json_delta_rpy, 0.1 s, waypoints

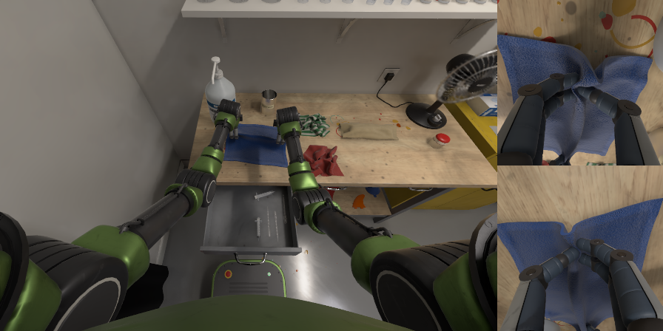R 711 -157 953, 0 0 -100, -99 14 0, 0, tips 0 -10 144, 12 4 146, -12 4 146. L 749 70 955, 0 0 -100, 100 -5 0, 0, tips 0 5 140, 12 -9 144, -12 -10 144. Base. Head 0 58. Camera 105 0 1694, 53 0 -85, 0 -100 0

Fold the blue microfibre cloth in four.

{"right": {"position": {"x": -0.9, "y": -0.3, "z": 14.1}, "rotation": {"roll": 0.0, "pitch": -0.2, "yaw": -0.5}, "thumb": {"thumb_x": 0.0, "thumb_y": 29.8, "thumb_z": -18.9}, "index": {"index_x": 0.0, "index_y": -24.9, "index_z": -14.5}, "middle": {"middle_x": 0.0, "middle_y": -23.8, "middle_z": -13.9}}, "left": {"position": {"x": -0.8, "y": 0.7, "z": 15.1}, "rotation": {"roll": 0.4, "pitch": -0.2, "yaw": 0.8}, "thumb": {"thumb_x": 0.0, "thumb_y": -20.0, "thumb_z": -12.1}, "index": {"index_x": 0.0, "index_y": 19.0, "index_z": -9.2}, "middle": {"middle_x": 0.0, "middle_y": 18.9, "middle_z": -9.2}}, "base": {"forward": 0.3, "left": 0.0, "turn_left": 0.0}, "head": {"pan": -0.5, "tilt": -0.1}}
